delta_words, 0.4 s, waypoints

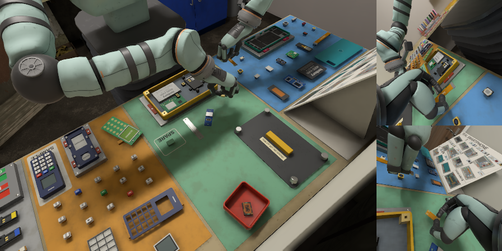R 61 469 443, 2 100 7, 98 0 -21, 1, tips 15 28 91, 16 47 92, 5 37 53. L 86 441 568, 0 100 0, 82 0 57, 1, tips 14 -27 91, 16 -45 92, 5 -36 58. Base. Camera 500, -7 80 59, 100 9 0

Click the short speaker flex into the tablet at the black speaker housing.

R left 62 up 10 away 40 cw 23 close 1t500505498i501495498m500499501 L right 0t501495497i501504498m500500500 B501500500
